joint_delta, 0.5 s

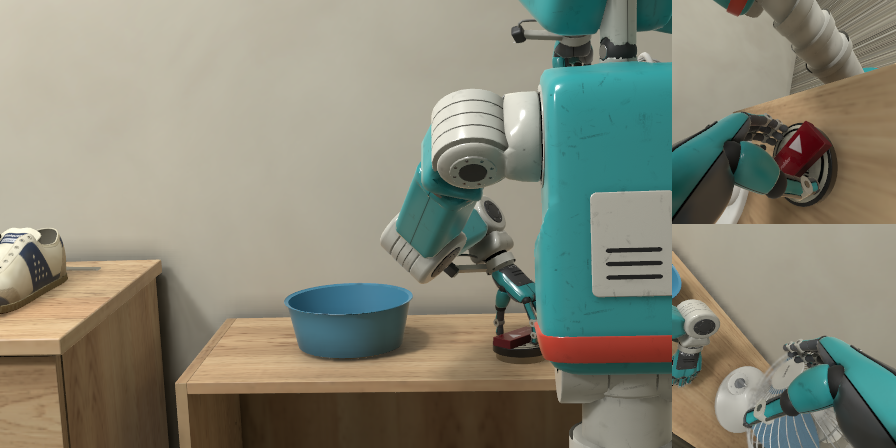R joints 122 12 -76 98 -101 102 -97, 343 31 343, 0 0 -100, 100 0 0, 63, tips 10 -8 81, 14 69 82, 3 70 83, -8 70 80, -19 69 68. L joints 51 21 -42 64 76 -102 -103, 344 96 34, 0 1 -100, 66 75 1, 51, tips 9 2 82, 14 -60 82, 2 -59 82, -8 -59 80, -19 -59 72. Torso joints 276. Camera -1131 154 451, 98 12 -17, 11 -99 -5

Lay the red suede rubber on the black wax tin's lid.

L502506505523507488519500t500499500i500499500m500498500r500498500l501497499
